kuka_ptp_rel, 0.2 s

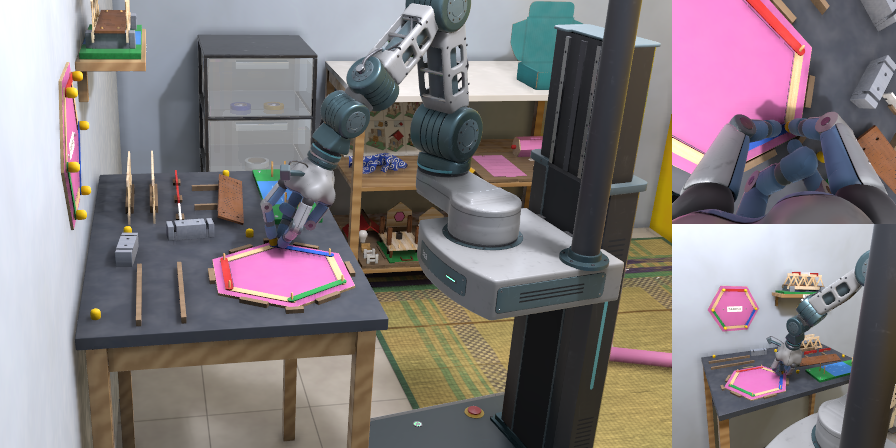R joints 87 -110 5 132 15 22 118, 443 -98 809, 40 -9 -91, -22 -97 0, 19, tips 0 -18 158, 22 0 157, 0 20 157, 24 0 98. Torso joints 462. Camera 903 1321 1442, -34 -86 -38, -93 35 4

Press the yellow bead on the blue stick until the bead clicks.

PTP_REL {A1 0.00, A2 0.01, A3 0.36, A4 0.29, A5 -0.08, A6 -0.61, A7 0.18}
GRIP(19.6)
SET_index({index_x -3.8, index_y 0.0, index_z -0.5})
